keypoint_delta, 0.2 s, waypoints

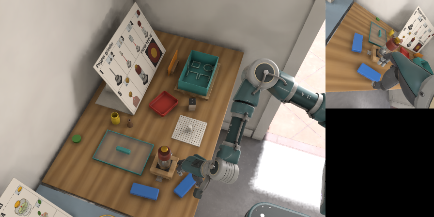R 100 1124 462, 0 100 -1, -75 1 66, 58, tips 15 11 124, 24 83 126, 6 84 125, -10 40 66, -21 39 60. Base. Camera 1205, 0 82 57, 100 0 0

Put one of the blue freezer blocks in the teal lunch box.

R494508493492501504505500495t500502500i500499500m500499500r500500499l501500500 B500500500
